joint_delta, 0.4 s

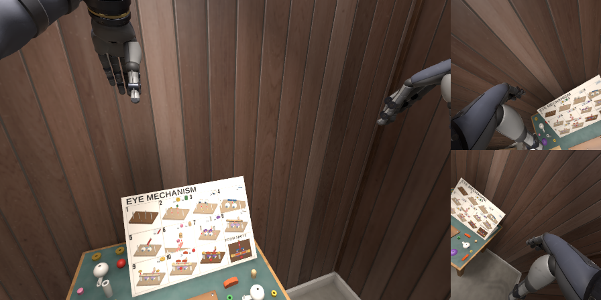R joints 34 111 12 91 111 -97 5, 341 -509 1407, 0 0 -100, 100 0 0, 96, tips 15 -12 123, 21 106 124, 4 106 125, -13 107 122, -28 104 102. L joints 128 -8 -77 29 79 -97 37, 613 -26 1460, 0 0 -100, -100 0 0, 96, tips 15 12 123, 21 -106 124, 4 -106 125, -13 -107 122, -28 -104 102. Torso joints 768. Base. Head -22 23. Camera 139 -36 1516, 85 -35 -39, -38 -92 0

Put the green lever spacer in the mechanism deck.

R501502502504502500504500 L499514502525501497511500 B532499468
